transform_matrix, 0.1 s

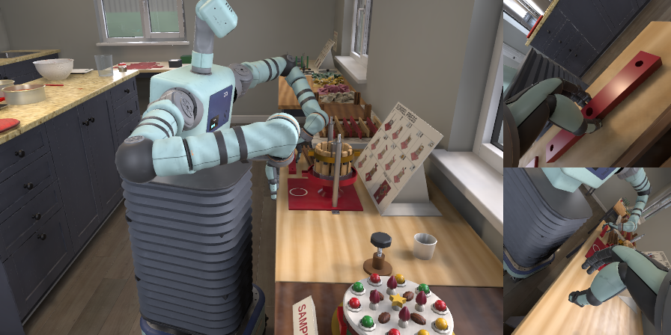R 379 -298 200, -1 0 -100, -26 96 0, 44, tips 13 11 105, 20 67 106, 6 68 106. L 270 369 12, 0 0 -100, 97 26 0, 25, tips 13 -21 104, 20 -58 105, 5 -58 105. Base. Camera 618 -1143 629, -30 87 -39, 95 32 -2
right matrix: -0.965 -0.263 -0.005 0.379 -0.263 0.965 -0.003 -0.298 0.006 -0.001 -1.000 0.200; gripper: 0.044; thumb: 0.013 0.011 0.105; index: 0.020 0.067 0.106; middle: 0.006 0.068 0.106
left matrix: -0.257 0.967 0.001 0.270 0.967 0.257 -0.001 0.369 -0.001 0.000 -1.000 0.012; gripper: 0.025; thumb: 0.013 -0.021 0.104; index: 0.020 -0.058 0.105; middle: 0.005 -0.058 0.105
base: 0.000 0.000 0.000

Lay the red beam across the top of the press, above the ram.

left matrix: -0.257 0.967 0.000 0.270 0.967 0.257 -0.001 0.370 -0.001 0.000 -1.000 0.017; gripper: 0.010; thumb: 0.014 -0.039 0.099; index: 0.019 -0.049 0.103; middle: 0.005 -0.049 0.102
